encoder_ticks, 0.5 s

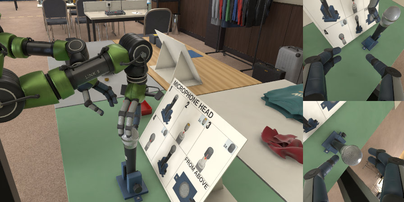R joints -17 -1 107 5 -101 135, 406 -167 214, -25 -48 -84, -38 -75 54, 71, tips 0 -45 146, 12 43 146, -12 43 146. L joints -15 -29 117 57 -73 40, 348 22 200, 57 -42 -71, -60 -80 0, 60, tips 0 39 146, 12 -38 147, -12 -37 147. Torso joints 816. Base. Camera 333 -773 632, 19 86 -46, 98 -21 1
1855,2034,3267,2109,901,3589,71,0,-45,146,12,43,146,-12,43,146,1879,1713,3374,2692,1217,2507,60,0,39,146,12,-38,147,-12,-37,147,816,0,0,2048

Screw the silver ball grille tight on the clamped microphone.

1804,2001,3461,2084,772,3618,75,0,-46,146,12,45,147,-12,45,147,1878,1712,3375,2692,1218,2507,60,0,39,146,12,-38,147,-12,-37,147,816,0,0,2048
